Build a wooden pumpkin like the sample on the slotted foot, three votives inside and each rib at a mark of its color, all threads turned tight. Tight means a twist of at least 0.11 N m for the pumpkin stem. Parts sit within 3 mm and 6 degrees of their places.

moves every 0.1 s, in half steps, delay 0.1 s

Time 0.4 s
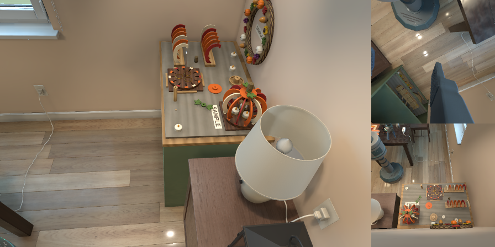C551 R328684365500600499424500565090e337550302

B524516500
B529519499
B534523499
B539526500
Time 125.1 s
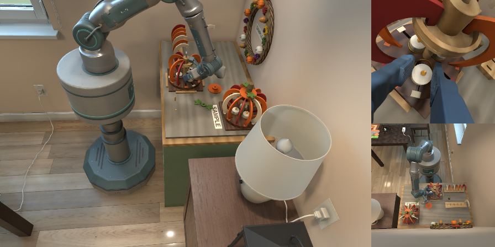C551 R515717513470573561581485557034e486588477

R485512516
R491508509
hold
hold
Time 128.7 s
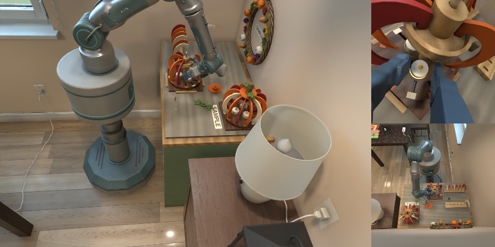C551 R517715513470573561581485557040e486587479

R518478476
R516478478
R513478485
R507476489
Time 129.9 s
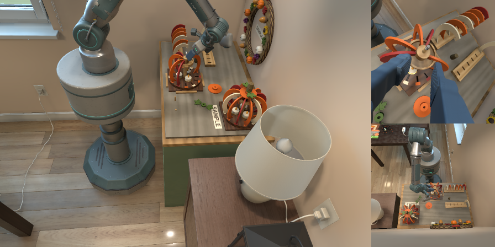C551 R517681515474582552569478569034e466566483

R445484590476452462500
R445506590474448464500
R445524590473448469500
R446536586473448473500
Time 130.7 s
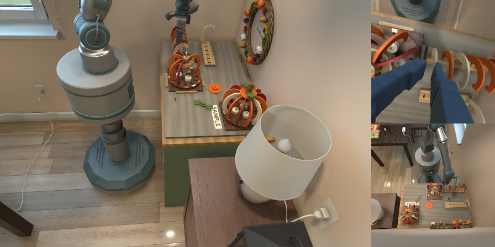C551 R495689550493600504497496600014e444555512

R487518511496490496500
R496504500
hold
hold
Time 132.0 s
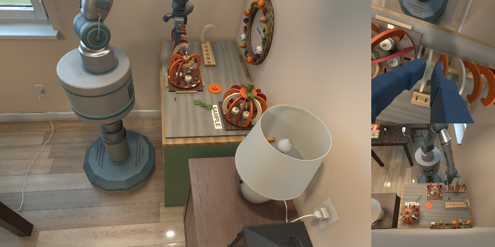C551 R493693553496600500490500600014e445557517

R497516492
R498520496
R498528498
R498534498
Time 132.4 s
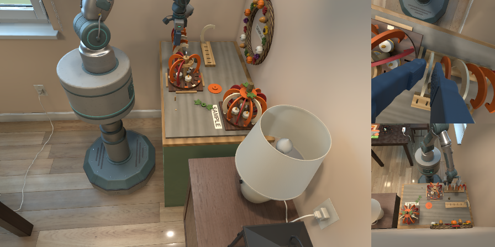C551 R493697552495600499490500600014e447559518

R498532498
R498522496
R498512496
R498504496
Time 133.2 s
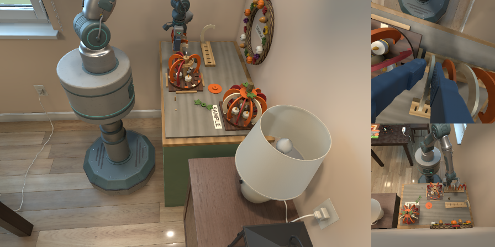C551 R493704551495600499490500600011e452562521

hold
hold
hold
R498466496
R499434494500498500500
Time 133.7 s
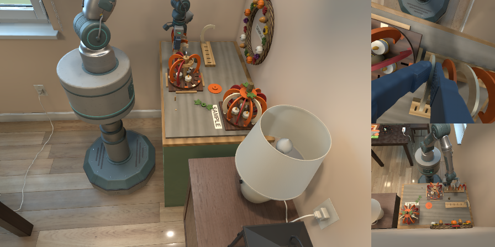C551 R493704551494600499490500600005e452562521

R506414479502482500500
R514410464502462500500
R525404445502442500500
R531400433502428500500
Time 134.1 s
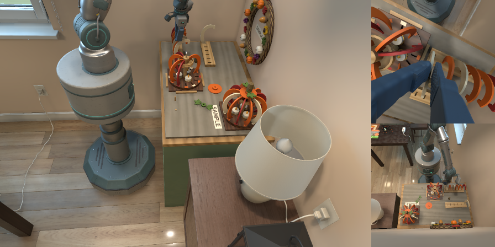C551 R496686546495600500471499596004e443555513

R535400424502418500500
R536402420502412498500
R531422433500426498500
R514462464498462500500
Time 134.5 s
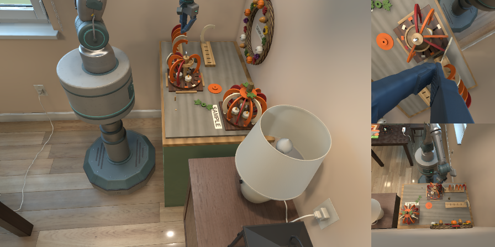C551 R503665530497600501422497562000e433549501

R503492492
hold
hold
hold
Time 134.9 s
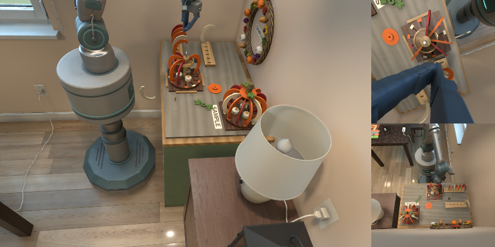C551 R505663528496600499416497554000e432548499

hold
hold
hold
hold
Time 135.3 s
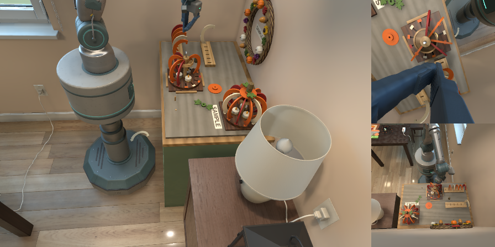C551 R504663528496600499416497554000e432548499

hold
B499500500
B492500500
B480500500
B467500500
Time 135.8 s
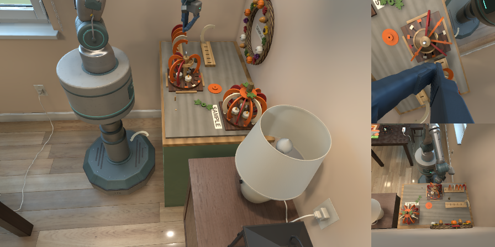C551 R504663528496600499416497554000e431548499

B455500500
B446500500
B440500501
B438500501
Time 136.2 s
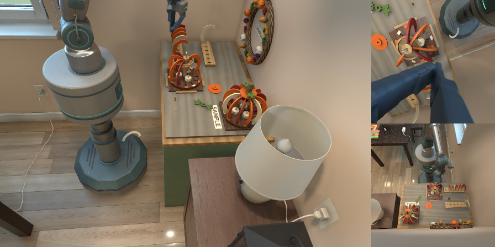C551 R485663526496600499416497554000e412548497

B438500500
B441500500
R500498498 B447500500
B456500500
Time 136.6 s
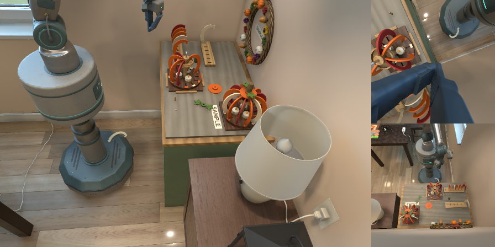C551 R459663524496600499416498554000e387549495

B467500500
B480500500
hold
hold
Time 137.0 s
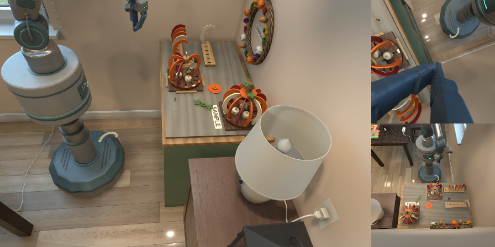C551 R444663523497600499416498554000e372549494

hold
hold
hold
hold
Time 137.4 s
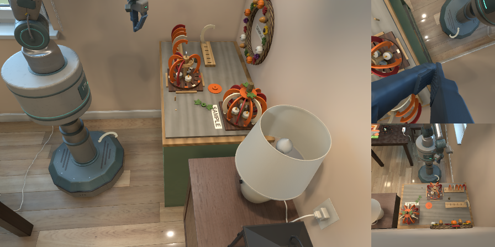C551 R445663523496600499416497554000e372549494

hold
R496504502500504500536
R491510507500508502500
R482524516499514506500
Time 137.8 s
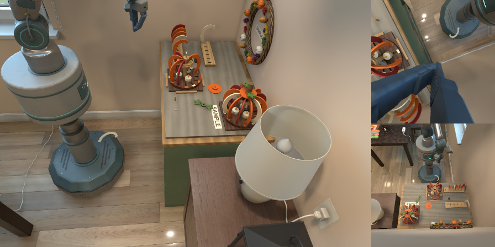C551 R444663523496600499417498555000e372549494

R476536523497520508500
R469552531497528510500
R460564538497536512500
R450578543495544515500
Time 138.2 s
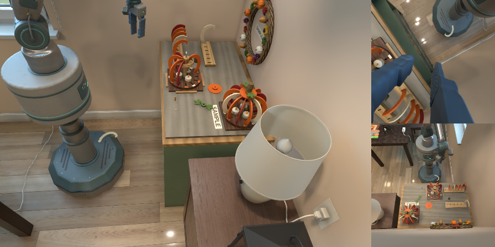C551 R439671528490599498426494567036e376551498

R444588546496548517500
R440596546496550519500
R440600544496550519500
R440602538496550519500
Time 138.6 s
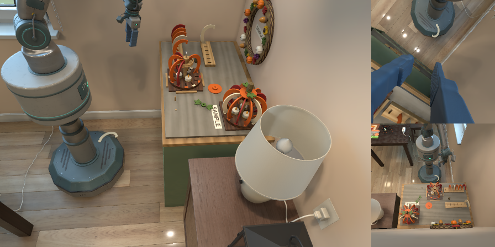C551 R428690538477597499454490588036e387557507

R439602534498548516500
R441604528497546514500
R444608522497544514500
R447610517497540514500
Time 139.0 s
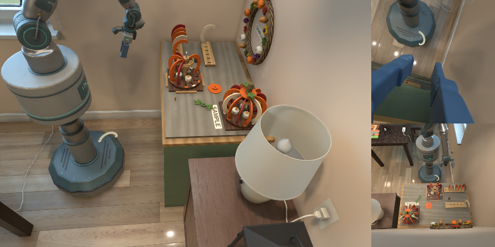C551 R415713546466594505490491599036e400569518

R449612513497538512500
R450612507499534510500
R454614503499532510500
R456614498499528508500
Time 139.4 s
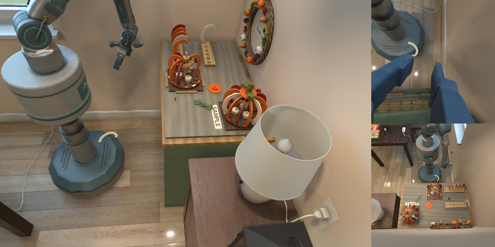C551 R405738550459590513519495598036e413587528

R457614496499524508500
R459614492499520506500
R461616488498518504500
R460614486498514502500
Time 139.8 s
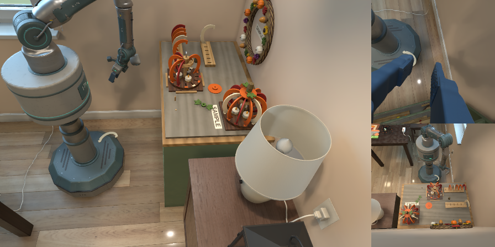C551 R396763549455587519537498593036e423612535

R460614482500510502500
R462614480
R464614478
R464612478
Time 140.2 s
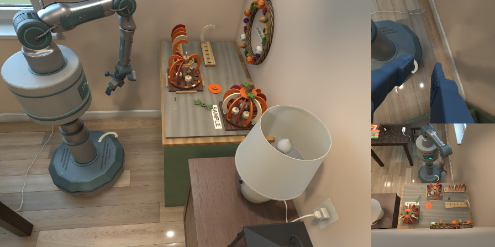C551 R387789546455586522544500590036e428640538

R463608476
R468596477
R474584479
R480566482
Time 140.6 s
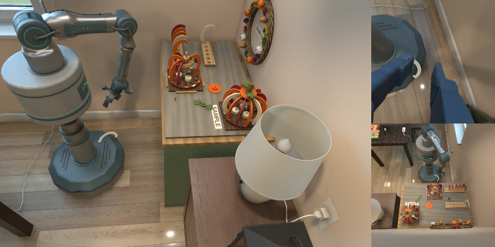C551 R380812541455586522544500590036e427665537

R484550485
R489534491
R493520495
R496506496
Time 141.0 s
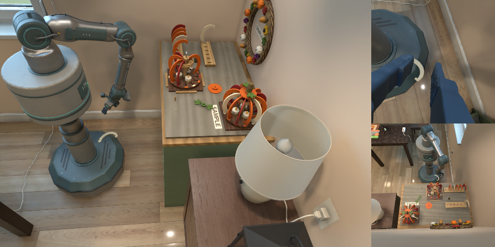C551 R376825538455587522544500590036e424677535

hold
R500498498
hold
hold
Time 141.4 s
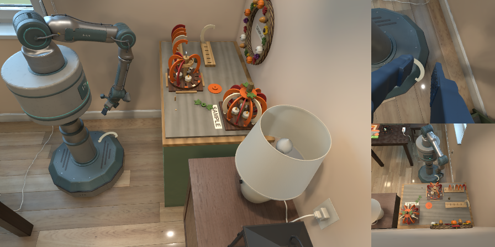C551 R376826538456587522544499590036e424678535

R498502500
R498512500e500516500
R498524498e502526500
R498534498e502536500
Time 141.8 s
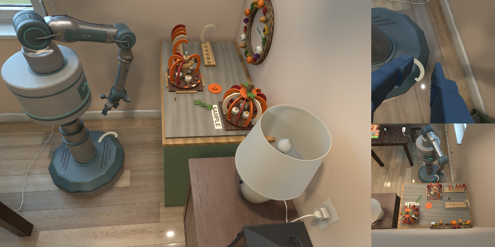C551 R376827538456587522544499590036e424680535

R500540500e500542498
R500550500e498550496
R500548498e498550496
R498538498e500542498
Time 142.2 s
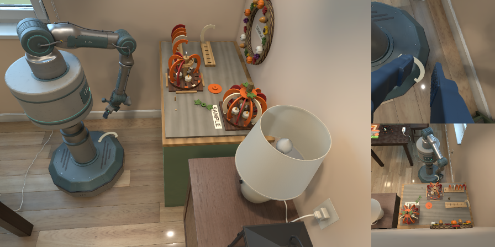C551 R376837538455587522544499590036e424689535

R500534500e500536500
R500534500e500538500
R498534498e502538500
R500536498e502540500
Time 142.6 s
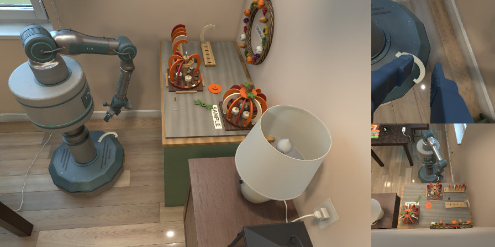C551 R376846538455587522544500590036e423698535

R500540498e500544500
R498542500e500544500
R498542500e500546500
R500542500e500544500
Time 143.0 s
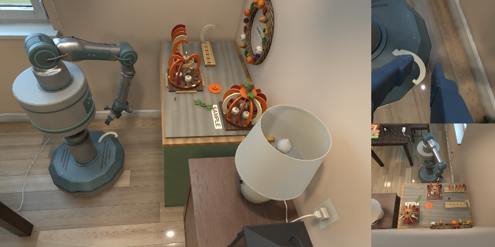C551 R376855538455587522544500590036e424707535

R500540498e500542498
R498536498e500538498
R498532498e500536500
R500536500e500538500
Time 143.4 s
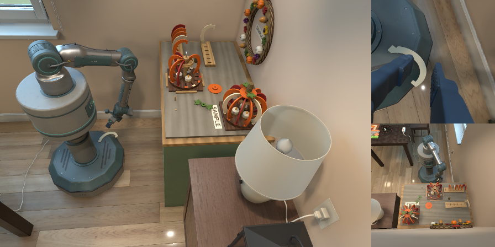C551 R376864538455587522544500590036e423716535

R500536500e500538500
R500534500e500538500
R500534500e500538500
R500534498e500538500
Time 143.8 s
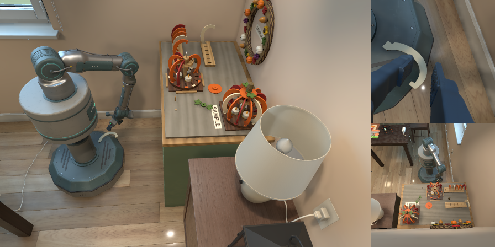C551 R376872538455587522544500590036e423724535

R498532498e502536500
R498524500e504528502
R498514500e502518502
R500504500
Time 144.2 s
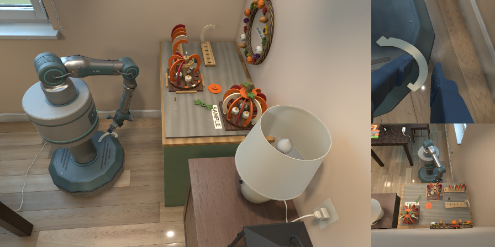C551 R376879538456587522544499590036e424731535

hold
hold
hold
R500498496500498500491
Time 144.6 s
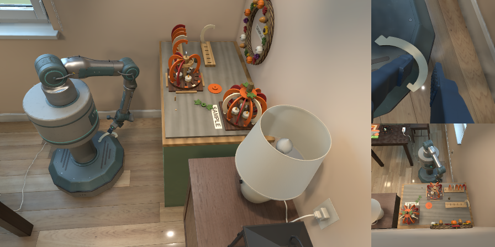C551 R376879538456587522544499590036e424732535

R499498494500494500500
R501500492500486500500
R501500488500478500500
R500498482500470500500
